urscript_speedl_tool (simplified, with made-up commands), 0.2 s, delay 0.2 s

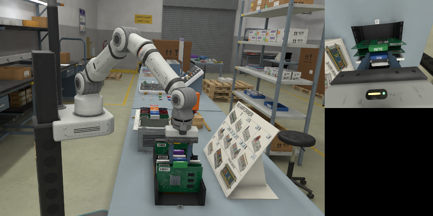R 81 420 880, 0 100 0, -100 0 -5, 50. Base. Camera 549, 1 26 97, 100 -5 0

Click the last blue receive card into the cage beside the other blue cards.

speedl(in_tool([0.000, 0.000, -0.039, 0.00, 0.00, 0.00]), a=5)
rq_move(163)
set_base([0.000, 0.000, 0.00])
